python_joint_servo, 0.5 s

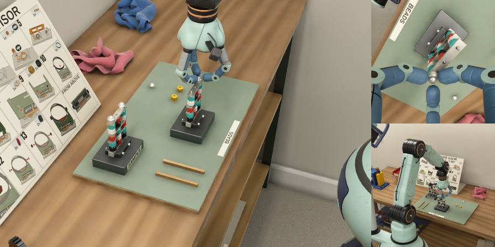R joints 3 15 115 0 43 -10, 416 -20 129, -1 0 -100, 99 12 -1, 15, tips 0 -16 132, 13 7 132, -14 8 132. Torso joints 288. Base. Camera 112 955 815, 25 -74 -62, -94 -35 4
arm.servo_j([0.047, 0.263, 2.008, 0.007, 0.753, -0.168])
arm.gripper.move(0.015)
arm.move_thumb(0.000, -0.016, 0.132)
arm.move_index(0.013, 0.007, 0.132)
arm.move_middle(-0.014, 0.008, 0.132)
torso.move(0.288)
base.move(0.000, 0.000, 0.000)

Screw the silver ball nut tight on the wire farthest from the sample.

arm.servo_j([0.045, 0.266, 2.004, 0.003, 0.760, -1.351])
arm.move_thumb(0.000, -0.015, 0.132)
